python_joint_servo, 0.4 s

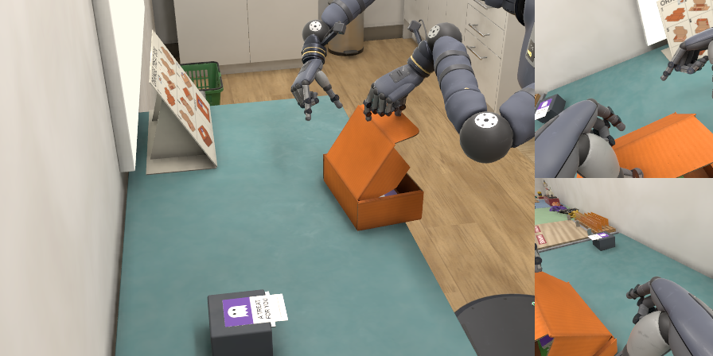R joints 101 40 -127 75 -10 41 139, 596 -139 187, -33 49 -81, 77 63 6, 71, tips 15 -12 123, 15 104 124, 6 43 74, -10 40 66, -22 39 60. L joints 72 24 -73 123 40 -102 102, 477 5 235, 6 -25 -97, -98 -21 0, 38, tips 15 -10 125, 15 -83 126, 7 -43 74, -10 -40 66, -22 -39 59. Torso joints 745. Base. Camera 842 1507 952, -5 -87 -50, -100 8 -4
right.servo_j([1.757, 0.696, -2.220, 1.303, -0.175, 0.722, 2.427])
right.gripper.move(0.071)
right.move_thumb(0.015, -0.012, 0.123)
right.move_index(0.015, 0.104, 0.124)
right.move_middle(0.006, 0.043, 0.074)
right.move_ring(-0.010, 0.040, 0.066)
right.move_little(-0.022, 0.039, 0.060)
left.servo_j([1.248, 0.427, -1.271, 2.148, 0.696, -1.772, 1.772])
left.gripper.move(0.038)
left.move_thumb(0.015, -0.010, 0.125)
left.move_index(0.015, -0.083, 0.126)
left.move_middle(0.007, -0.043, 0.074)
left.move_ring(-0.010, -0.040, 0.066)
left.move_little(-0.022, -0.039, 0.059)
torso.move(0.745)
base.move(0.000, 0.000, 0.000)

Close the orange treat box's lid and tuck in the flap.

right.servo_j([1.693, 0.425, -2.126, 1.026, -0.395, 0.976, 2.114])
right.move_index(0.015, 0.106, 0.124)
right.move_little(-0.021, 0.039, 0.059)
left.servo_j([1.247, 0.427, -1.272, 2.148, 0.694, -1.770, 1.773])
left.gripper.move(0.037)
left.move_thumb(0.015, -0.011, 0.125)
left.move_middle(0.007, -0.043, 0.075)
